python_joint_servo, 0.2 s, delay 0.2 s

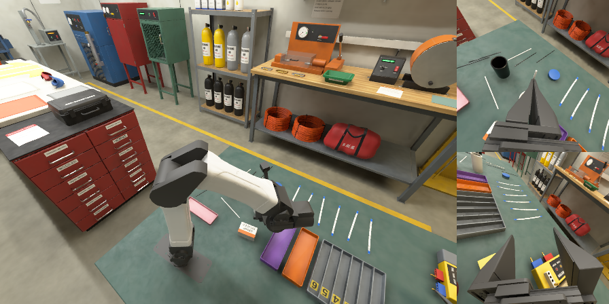R joints -54 18 126 67 20 22, 311 -364 114, 66 69 -30, 71 -43 56, 75. L joints 57 4 122 51 145 -96, 353 151 140, 71 41 -57, 50 -87 -1, 2. Camera -86 42 656, 67 38 -64, 49 -87 0
right.servo_j([-0.942, 0.311, 2.196, 1.166, 0.355, 0.387])
right.gripper.move(0.075)
left.servo_j([0.995, 0.062, 2.129, 0.881, 2.531, -1.668])
left.gripper.move(0.002)

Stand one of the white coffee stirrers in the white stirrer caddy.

left.servo_j([1.020, 0.132, 2.197, 0.781, 2.531, -1.622])
left.gripper.move(0.000)
